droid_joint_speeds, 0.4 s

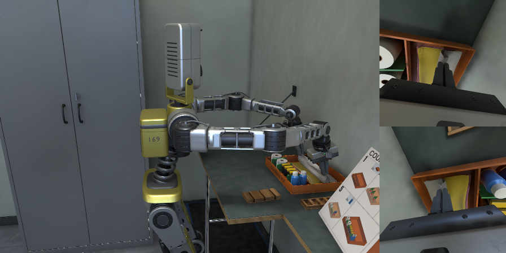R joints 92 18 -98 53 -89 70 -57, 638 -124 71, 26 9 -96, -96 -5 -26, 2. L joints 90 14 -94 55 -94 72 -45, 629 87 70, 26 -8 -96, 96 5 26, 2. Torso joints 437. Base. Camera -30 -1273 674, 8 95 -31, 100 -9 -1

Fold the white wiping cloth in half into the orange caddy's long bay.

[-0.06, 0.03, -0.01, 0.07, 0.07, 0.10, 0.02, 1.00, -0.06, 0.03, 0.00, 0.08, 0.08, 0.09, 0.03, 1.00, 0.000, 0.000, 0.000, 0.000]
